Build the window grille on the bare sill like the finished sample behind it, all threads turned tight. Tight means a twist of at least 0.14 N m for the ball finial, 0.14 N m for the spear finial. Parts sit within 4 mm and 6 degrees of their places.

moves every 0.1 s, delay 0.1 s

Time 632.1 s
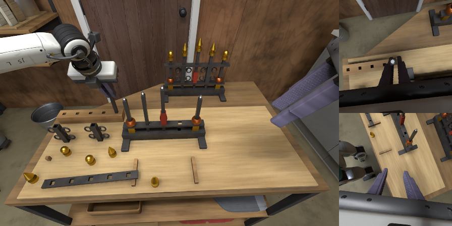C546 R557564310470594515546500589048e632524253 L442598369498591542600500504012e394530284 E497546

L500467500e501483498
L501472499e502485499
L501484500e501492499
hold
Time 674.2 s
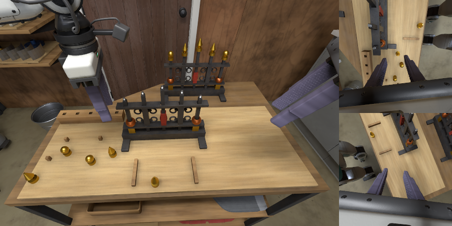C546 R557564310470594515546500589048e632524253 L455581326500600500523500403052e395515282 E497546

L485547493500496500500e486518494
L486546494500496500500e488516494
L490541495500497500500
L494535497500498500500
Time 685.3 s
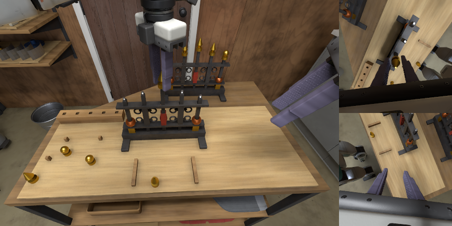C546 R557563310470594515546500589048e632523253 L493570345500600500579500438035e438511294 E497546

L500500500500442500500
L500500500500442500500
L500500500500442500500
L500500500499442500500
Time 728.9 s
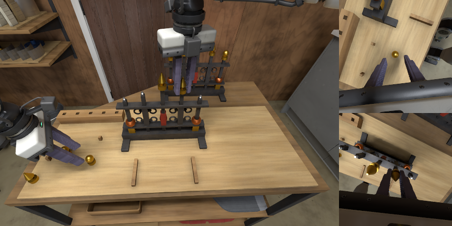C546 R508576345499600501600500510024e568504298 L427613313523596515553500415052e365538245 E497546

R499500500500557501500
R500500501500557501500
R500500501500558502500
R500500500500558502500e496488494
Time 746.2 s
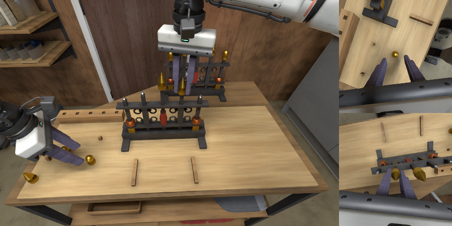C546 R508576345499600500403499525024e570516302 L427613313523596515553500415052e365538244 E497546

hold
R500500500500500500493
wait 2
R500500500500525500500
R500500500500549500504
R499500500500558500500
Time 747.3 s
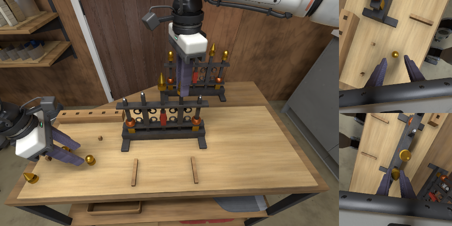C546 R508576345501600500492500600024e569512301 L427614313523596515553501415052e365538245 E497546

R500500500500559501500
R499500501500559501500
R499500501500559501500e499491496
R499500501500559501500
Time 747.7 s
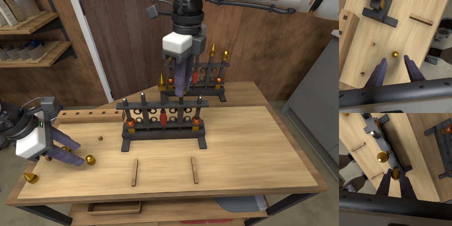C546 R508576345500600500572500569024e568509300 L427614313523596515553500415052e365538245 E497546

R500500500500559501500
R500500500500559501500
R500500501500559501500
R499500501500559501500e497489496
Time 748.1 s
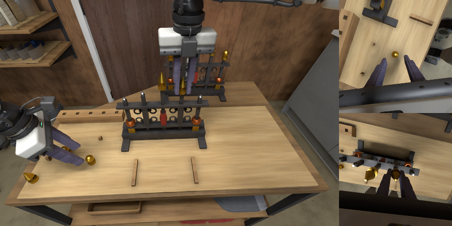C546 R508576345500600500600500499024e568506299 L427613313523596515553500415052e365538245 E497546

R499500501500555501500
R500500501500535501500
R500500501
hold
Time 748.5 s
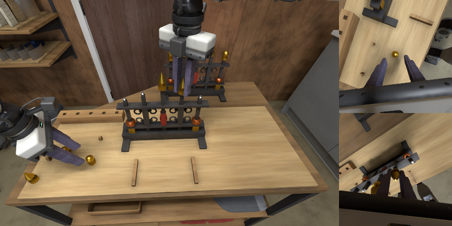C546 R508577345500600500580500440024e566503298 L427614313523596515553500415052e365538245 E497546

hold
L503513502500499500500
L506526505
L507530506
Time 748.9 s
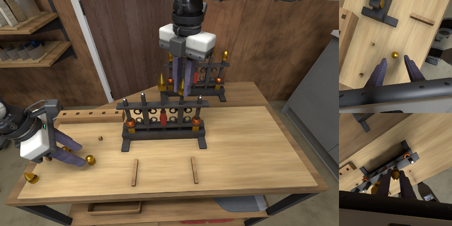C546 R508577345499600500580500440024e566503298 L428618313523596515554500416052e365539245 E497546

L507527505
L505521503500499499500
L503514502
L502507501500500500500
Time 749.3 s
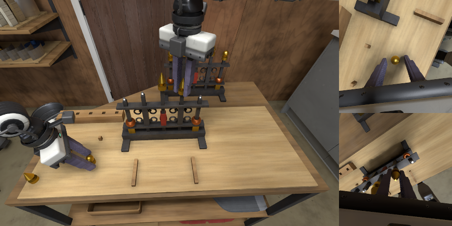C546 R508577345499600500580500440024e566503298 L430628315524596515554500416052e367542250 E497546

hold
hold
R500500501500501501514 L500500500500500500460
L500500500500500500460
L500500501500500500460
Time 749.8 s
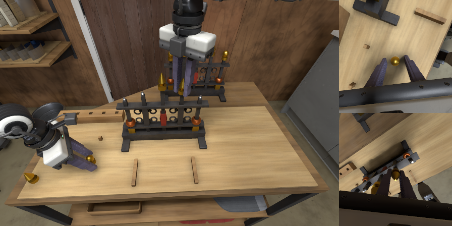C546 R508577345499600500580500440024e566503298 L431629315523596515554500416052e367543251 E497546

L500500500500500500460
L500500500500500500474
hold
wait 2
R501485500 L500485500e499492499
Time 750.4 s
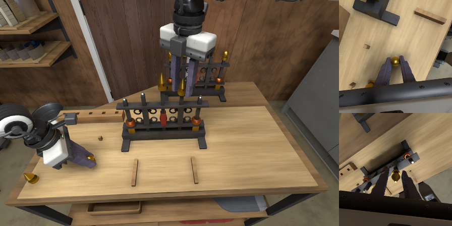C546 R508577345499600500580501440038e567503298 L431629315523596515554500416026e367543251 E497546

R501469500 L501469500
R501459499 L503458499
R503460497 L508456496500499500500
R514467493 L513454494500498500500
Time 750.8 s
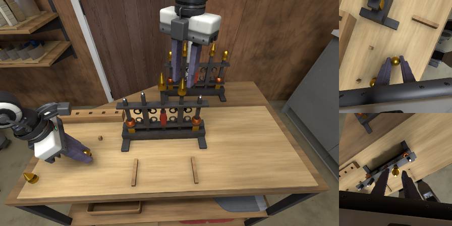C546 R508565345498600500580501440038e566499296 L431618315523596515554500416026e367539250 E497546

R526478487 L518453492500498500500
R537496481 L522452491500497500500
R542511478 L522453491499497500500e505481510
R544518477 L521454491499498500500
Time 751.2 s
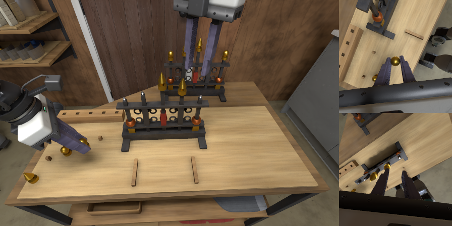C546 R518556340498600500580501440038e576494291 L439597312523596516557501418026e367534251 E497546

R543519478e545503480 L522453491500498500500
R543519477 L524454491500497500500
R543519477500500499500 L526456493500497500500
R543519477 L533462498500497499500
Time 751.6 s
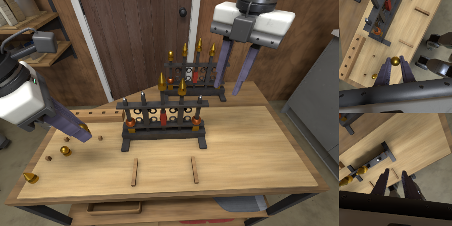C546 R537564330498600500580502440038e597496282 L448577308522596517560500420026e371524257 E497546

R543519477 L540469502500497499500
R543519478 L545480507500496500500e533475533
R544519478 L548489512500497500500e538477533
R543519477 L550495514500497499500e541483532
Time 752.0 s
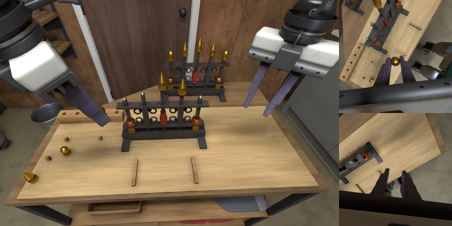C546 R556572320499600501580502440038e615503271 L465564308521596518564500424026e382514269 E497546

R541519478 L550498516500497499500e542488530
R534515481 L549500517501497500500e544489527
R526511486e517525481 L549500519501497499500e544491522
R514506493 L547500523501497499500
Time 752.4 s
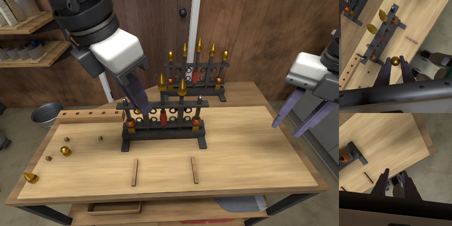C546 R573580311498600501580502440038e628515258 L486563315519596518568500426026e401508283 E497546

L544500528501497499500
R500500500 L540500533501497499500
L537499536501498499500
L536499539501498500500
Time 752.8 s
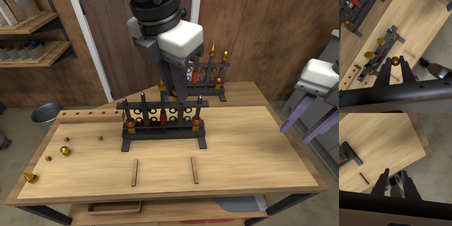C546 R577582309499600500580501440038e630519255 L508563328519596519571500430026e427507292 E497546

L533501538501497500500
L523507529
L513511518
L505508509
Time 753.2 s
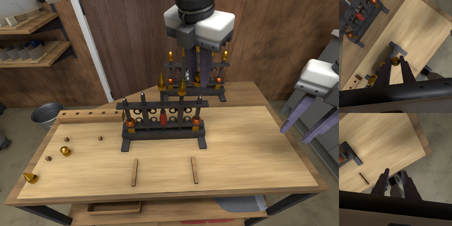C546 R577582309499600500580501440038e630519255 L520565342518596519573500432026e442510294 E497546

hold
hold
L499500500500499500500
L499500500
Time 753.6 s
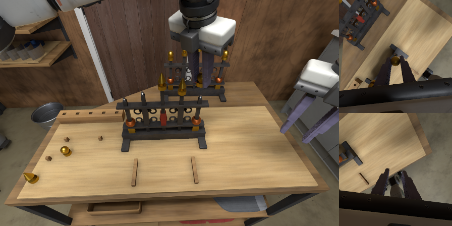C546 R577582309499600500580501440038e630519255 L521566343519596520573500432026e443511294 E497546

hold
L500501500
L503507503
L506514506
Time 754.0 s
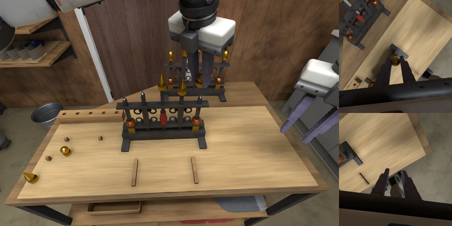C546 R577582309499600500580501440038e630519255 L522567344518596520574500433026e443511295 E497546

L506518506
L504518504
L502516502
L500512500
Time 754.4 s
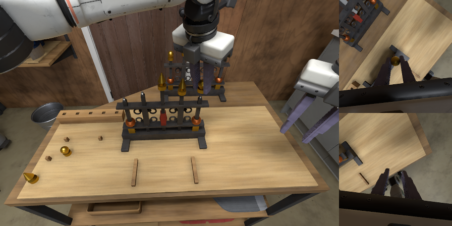C546 R577582309499600500580501440038e630519255 L523575346518596520574500433026e445515296 E497546

L500508500
L500505500
L500504500
L500504500
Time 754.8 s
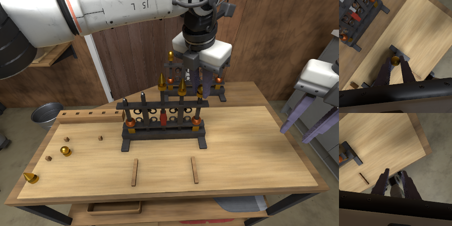C546 R577582309499600500580501440038e630519255 L523578346518596520574500433026e445517296 E497546

hold
hold
L500500500
hold
L500500500500500500512
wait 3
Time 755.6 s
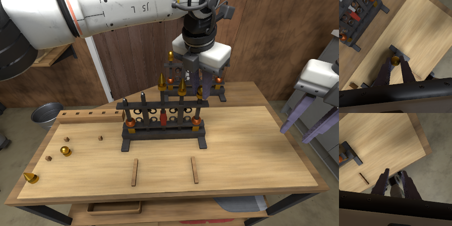C546 R577582309499600500580501440038e630519255 L523579346519596520574500433026e445517296 E497546

hold
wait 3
R499499501500498500504
R496494503500489499500
R493489505500479499500 L499498499
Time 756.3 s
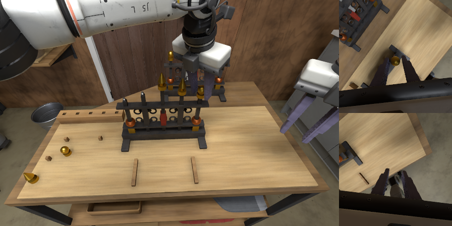C546 R577581310499600500582501442039e629518256 L523579346519596520574500433038e445517296 E497546

R490485507499472498500 L497486497
R489483508499468498500 L494471494
R488483509500467498500 L493462492
R488484508500467498500e489487512 L492459491
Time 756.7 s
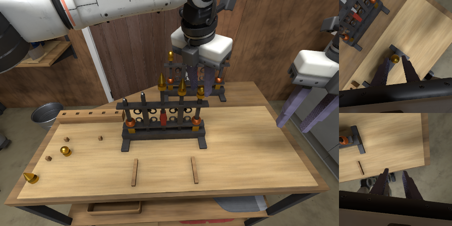C546 R572575313502600500598498482042e625513262 L522570344519596520574500433038e443512295 E497546

R487484509500467498500e488486512 L492459491
R486485510500467499500e487488513 L492459491
R485487510499467499500 L490459491
R485489511499467498500 L487462491500499500515
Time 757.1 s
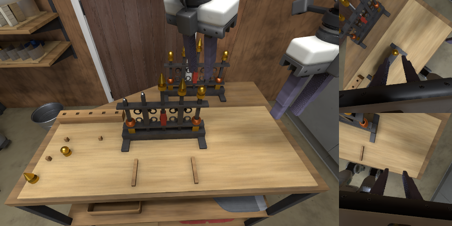C546 R567568317505600501595495531042e619508268 L518552340519596520574500433038e441503291 E497546

R483491512499467498500 L475477491499498501500
R482492513499468499500 L463495491497496501500
R480494514499468499500 L457513493497495501500
R479496515499467499500e482494515 L456525494497494502500
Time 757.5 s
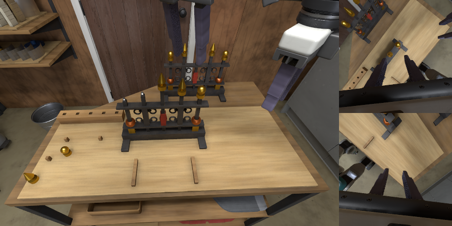C546 R559564322506600502569494572042e612506276 L506545336517597519577499436053e428501289 E497546

R478498516499467499500e481495516 L456531495497494502500e461511496
R477499516499467500500e481498517 L456531495496494502500
R477500515499467500500e481499517 L456530495496494502500
R478500515499467499500 L456530495497494502500
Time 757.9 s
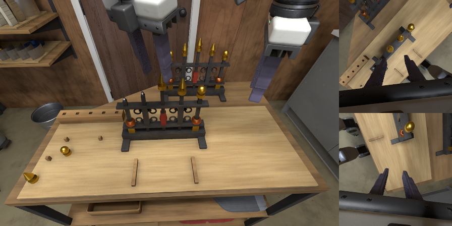C546 R550563328506600503531495595042e606504281 L489556334514598517582499442053e415505288 E497546

R479500515499467499500 L456530494497494502500
R480500514498467500500 L455531494496494502500
R481500513498467500500 L456530495496494502500
R482500512499467500500 L456530495497494502500
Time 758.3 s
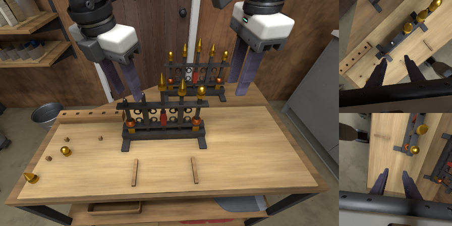C546 R541563334506600503482498598042e597505288 L470570332510599513587498450053e399512283 E497546

R483500511499467500500 L456530495497494502500
R485500510499467500500 L456530495497494502500
R486500509499467501500e488502507 L457530495497495502500
R487500508499467501500e488501506 L456530494497495502500
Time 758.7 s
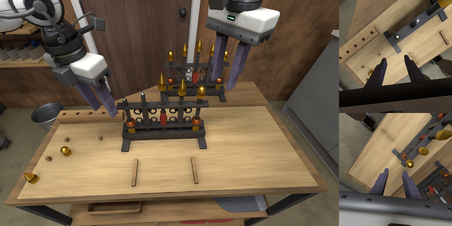C546 R534563339504600503437500578042e591507293 L450583329507599510591498458053e387520276 E497546

R487500508499467501500 L456530494497494502500
R487500508498467501500 L456530495497494502500e482511481
R488500508498467500500 L456530495497494502500e484509481
R489500507499468500500 L457529495497494502500
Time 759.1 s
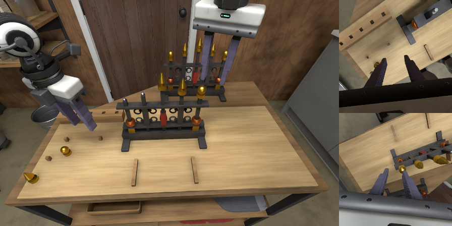C546 R528563343501600502408500538042e585509296 L431596327503600506594499466053e378526268 E497546

R490500506499473501500 L456529495497494502500
R493500505499479501500 L458529495498494502500
R496500503500488500500 L465524496498495501500
L474518496498496501500
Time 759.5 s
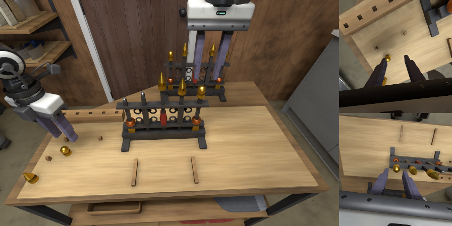C546 R524563345500600500400500498042e580510298 L412609325501600502597500475053e372531260 E497546

R500500500500500500500 L486509498
hold
hold
hold
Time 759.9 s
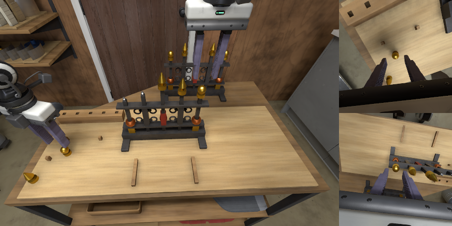C546 R523563346500600500400500495042e580510298 L405614323500600500598500478053e371533258 E497546

hold
R500513500 L500500500
R500526500
R501532500
R500530500
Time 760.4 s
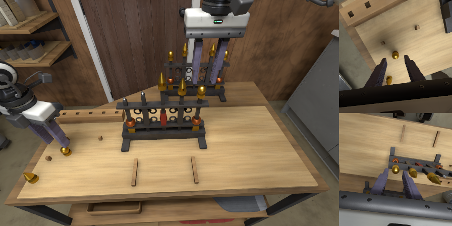C546 R523568346500600500400500495042e581513299 L405614323500600500598500478053e371533258 E497546

R500524500
R500517501
R500509500
hold
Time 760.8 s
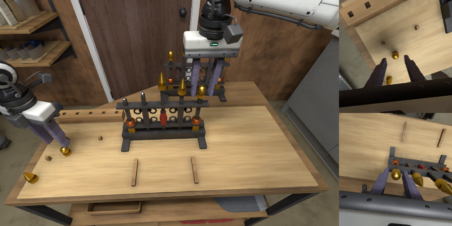C546 R523579346500600500400500495042e583518300 L405614323500600500598500478053e371533258 E497546

hold
hold
L500514501
L500527501
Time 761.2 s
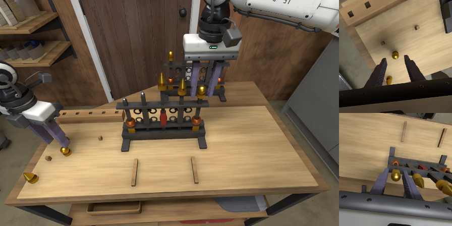C546 R523580346500600500400500495042e583518300 L405614324500600500598500478053e371533258 E497546

L500532500
L500528500
L500522499
L500515499
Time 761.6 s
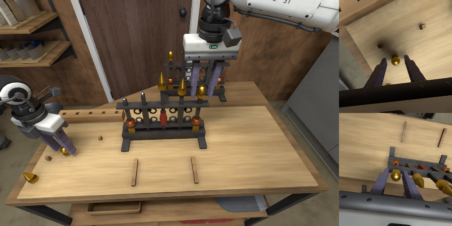C546 R523580346500600500400500495042e583518300 L405627324500600500598500478053e372537260 E497546

L500508500
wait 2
L500499500500500500460
L500499500500500500460
L500500500500500500460
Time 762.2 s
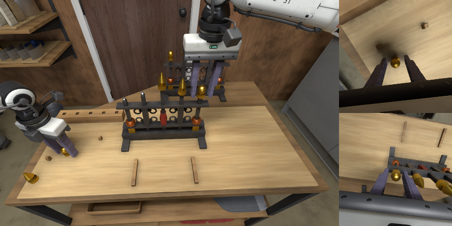C546 R523580346500600500400500495042e583518300 L405630324500600500598500478053e372539261 E497546

hold
L500500500500500500460
L500500500500500500471
hold
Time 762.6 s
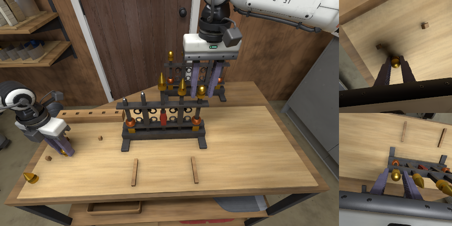C546 R523580346500600500400500495042e583518300 L405630324500600500598500478026e372539261 E497546

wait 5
Re500499500 L500485500e499491498
L501469501500499500500
L507460503500493500500
L515460504500487500500
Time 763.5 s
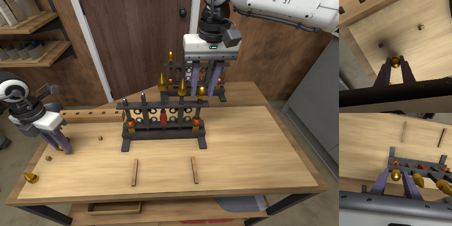C546 R523580346500600500400500495042e583518300 L406621324500600500598500480026e371536260 E497546

L524462508500479500500
L531466510500473500500
L534469511500470500500
L534469511500469500500e518482521
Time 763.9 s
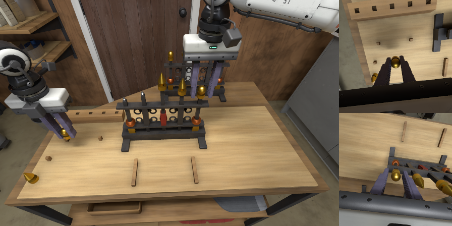C546 R523580346500600500400500495042e583518300 L419604328500600501598500520026e376529266 E497546

L534469511500469500500
L534469511500469500500
L534470511500469499500
L533469512500469500500
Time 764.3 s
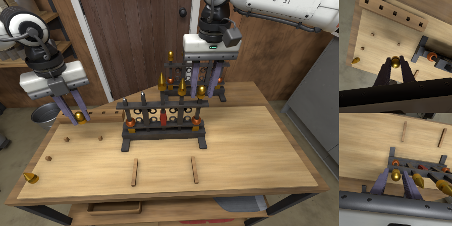C546 R523580346500600500400500495042e583518300 L433591333500600500579500562026e385521275 E497546

L534469511500469500500
L535469511500469500500
L534469511500469500500
L533469511500469500500
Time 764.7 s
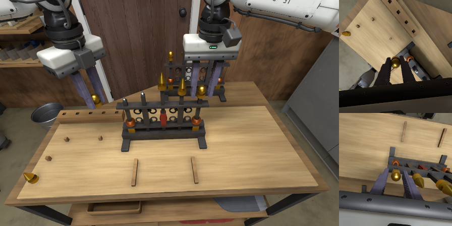C546 R523580346500600500400500495042e583518300 L446579337499600500548501588026e394516281 E497546

L534470511501469500500
L532472510501471500500
L525484508500477499500
L516497506500485499500
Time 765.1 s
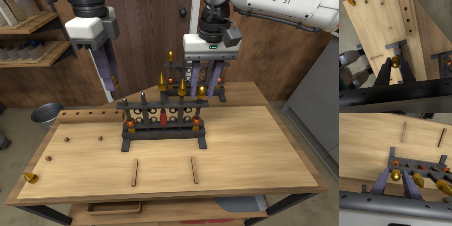C546 R523580346500600500400500495042e583518300 L461566342500600500502500600026e410508288 E497546

L507503503500493500500
L502501501500498500500
hold
hold
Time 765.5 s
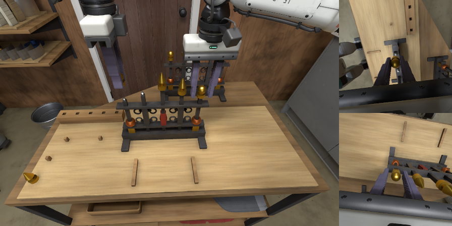C546 R523580346500600500400500495042e583518300 L464567343500600500495500600026e413508288 E497546

L499511500
L498521500
L498525500e495507501
L499521500
